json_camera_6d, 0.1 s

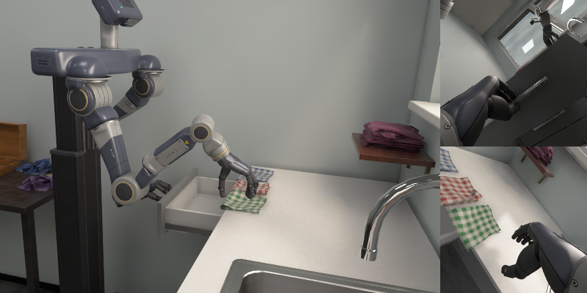R 48 143 1196, -5 96 26, 98 0 19, 65, tips 15 7 124, 21 87 126, 4 86 125, -12 87 122, -28 89 109. L -211 220 1640, 87 47 -11, -40 84 37, 0, tips 16 -41 124, 22 -53 125, 2 -49 125, -13 -53 122, -27 -54 109. Base. Camera 1442, 5 -97 -25
{"right": {"position": [0.048, 0.143, 1.196], "rotation": [-0.185, -0.263, 0.947, 0.982, -0.003, 0.191], "gripper": 0.065, "thumb": [0.015, 0.007, 0.124], "index": [0.021, 0.087, 0.126], "middle": [0.004, 0.086, 0.125], "ring": [-0.012, 0.087, 0.122], "little": [-0.028, 0.089, 0.109]}, "left": {"position": [-0.211, 0.220, 1.640], "rotation": [-0.270, 0.278, -0.922, -0.402, 0.837, 0.370], "gripper": 0.000, "thumb": [0.016, -0.041, 0.124], "index": [0.022, -0.053, 0.125], "middle": [0.002, -0.049, 0.125], "ring": [-0.013, -0.053, 0.122], "little": [-0.027, -0.054, 0.109]}, "base": [0.000, 0.000, 0.000]}

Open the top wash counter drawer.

{"right": {"position": [0.048, 0.143, 1.196], "rotation": [-0.185, -0.263, 0.947, 0.982, -0.002, 0.191], "gripper": 0.065, "thumb": [0.015, 0.007, 0.124], "index": [0.021, 0.087, 0.126], "middle": [0.004, 0.087, 0.125], "ring": [-0.012, 0.087, 0.122], "little": [-0.028, 0.089, 0.109]}, "left": {"position": [-0.219, 0.218, 1.643], "rotation": [-0.270, 0.271, -0.924, -0.412, 0.835, 0.365], "gripper": 0.000, "thumb": [0.021, -0.078, 0.103], "index": [0.020, -0.035, 0.116], "middle": [0.005, -0.041, 0.119], "ring": [-0.012, -0.049, 0.120], "little": [-0.027, -0.051, 0.108]}, "base": [0.000, 0.000, 0.000]}
